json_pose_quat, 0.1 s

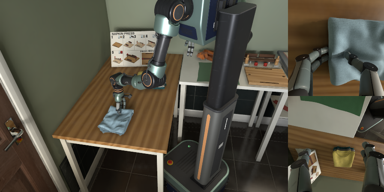R 350 -267 1032, 17 11 -98, -77 64 -6, 126, tips 0 -75 146, 12 74 147, -12 74 146. L 382 352 802, -3 4 -100, -56 82 5, 38, tips 0 29 145, 12 -26 146, -12 -26 146. Base. Camera -578 935 1740, 62 -51 -60, -66 -75 -5
{"right": {"position": [0.350, -0.267, 1.032], "rotation": [0.100, -0.425, 0.900, 0.013], "gripper": 0.126, "thumb": [0.000, -0.075, 0.146], "index": [0.012, 0.074, 0.147], "middle": [-0.012, 0.074, 0.146]}, "left": {"position": [0.382, 0.352, 0.802], "rotation": [0.010, 0.295, -0.955, -0.026], "gripper": 0.038, "thumb": [0.000, 0.029, 0.145], "index": [0.012, -0.026, 0.146], "middle": [-0.012, -0.026, 0.146]}, "base": [0.000, 0.000, 0.000]}

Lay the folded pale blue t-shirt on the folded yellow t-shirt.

{"left": {"position": [0.380, 0.354, 0.800], "rotation": [0.010, 0.295, -0.955, -0.022], "gripper": 0.030, "thumb": [0.000, 0.025, 0.145], "index": [0.012, -0.022, 0.146], "middle": [-0.012, -0.022, 0.146]}, "base": [0.000, 0.000, -0.001]}
